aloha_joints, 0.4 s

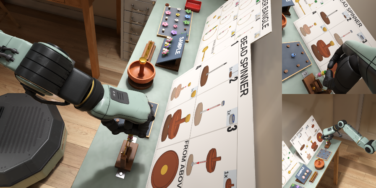R joints 39 28 79 26 -70 -50, 666 -350 113, 14 -16 -98, 98 14 12, 0, tips 22 43 128, 25 67 130, 8 54 76, -14 52 68. Torso joints 692. Camera 641 -599 598, 9 60 -80, 100 -4 8
[0.676, 0.481, 1.385, 0.446, -1.222, -0.877, 0.00, 0.022, 0.043, 0.128, 0.025, 0.067, 0.130, 0.008, 0.054, 0.076, -0.014, 0.052, 0.068, 0.692]

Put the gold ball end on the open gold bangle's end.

[0.677, 0.479, 1.370, 0.449, -1.207, -0.885, 0.00, 0.023, 0.047, 0.126, 0.025, 0.063, 0.129, 0.008, 0.054, 0.076, -0.013, 0.052, 0.068, 0.692]
